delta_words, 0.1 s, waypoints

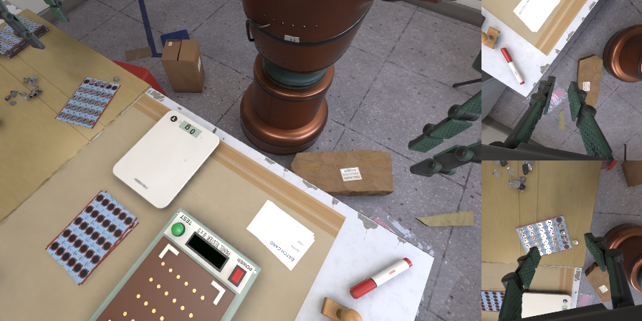R -443 329 486, 0 100 -1, 28 0 96, 82. L 252 281 136, -4 100 3, 21 -2 98, 26. Camera 1247, -2 91 42, 100 2 0

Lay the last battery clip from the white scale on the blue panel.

R up 9 tipaway 0 open 56 L right 0 open 1
